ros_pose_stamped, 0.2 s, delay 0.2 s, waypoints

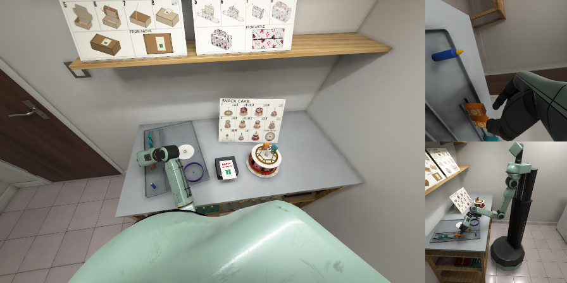R 653 -79 895, 61 -21 -76, 40 91 7, 12, tips 19 34 148, 21 78 150, 8 53 90, -13 49 79. Base. Head -43 52. Camera 85 -51 1611, 45 -42 -79, -68 -73 0
pose: {position: {x: 0.6530, y: -0.0794, z: 0.8954}, orientation: {x: 0.206, y: 0.916, z: -0.039, w: 0.342}}
gripper: {position: 0.0117}
thumb: {thumb_x: 0.0192, thumb_y: 0.0344, thumb_z: 0.1485}
index: {index_x: 0.0206, index_y: 0.0777, index_z: 0.1503}
middle: {middle_x: 0.0080, middle_y: 0.0527, middle_z: 0.0898}
ring: {ring_x: -0.0135, ring_y: 0.0485, ring_z: 0.0792}
base: {forward: 0.0000, left: 0.0000, turn_left: 0.000}
head: {pan: -0.749, tilt: 0.906}

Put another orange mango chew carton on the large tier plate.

pose: {position: {x: 0.6600, y: -0.0702, z: 0.8903}, orientation: {x: 0.193, y: 0.918, z: -0.028, w: 0.345}}
gripper: {position: 0.0106}
thumb: {thumb_x: 0.0195, thumb_y: 0.0353, thumb_z: 0.1484}
index: {index_x: 0.0205, index_y: 0.0776, index_z: 0.1496}
middle: {middle_x: 0.0080, middle_y: 0.0528, middle_z: 0.0900}
ring: {ring_x: -0.0135, ring_y: 0.0490, ring_z: 0.0783}
base: {forward: 0.0000, left: 0.0001, turn_left: -0.001}
